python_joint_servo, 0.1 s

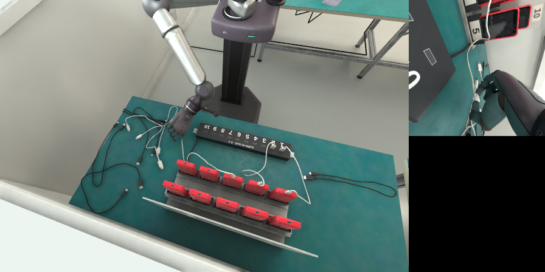R joints 47 85 56 99 -155 68 66, 620 -145 33, 13 -65 -75, 99 9 9, 5, tips 17 32 107, 18 59 108, 7 44 68, -10 42 60, -22 40 55. Torso joints 741. Base. Camera 937 137 754, -42 -18 -89, -29 96 -6
arm.servo_j([0.826, 1.489, 0.981, 1.735, -2.701, 1.190, 1.157])
arm.gripper.move(0.005)
arm.move_thumb(0.017, 0.032, 0.107)
arm.move_index(0.018, 0.059, 0.108)
arm.move_middle(0.007, 0.044, 0.068)
arm.move_ring(-0.010, 0.042, 0.060)
arm.move_little(-0.022, 0.040, 0.055)
torso.move(0.741)
base.move(0.000, 0.000, 0.000)

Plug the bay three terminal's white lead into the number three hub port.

arm.servo_j([0.874, 1.378, 1.067, 1.822, -2.592, 1.211, 1.093])
arm.gripper.move(0.000)
arm.move_thumb(0.017, 0.038, 0.103)
arm.move_index(0.020, 0.051, 0.104)
arm.move_middle(0.007, 0.044, 0.067)
arm.move_ring(-0.010, 0.041, 0.059)
arm.move_little(-0.022, 0.040, 0.054)
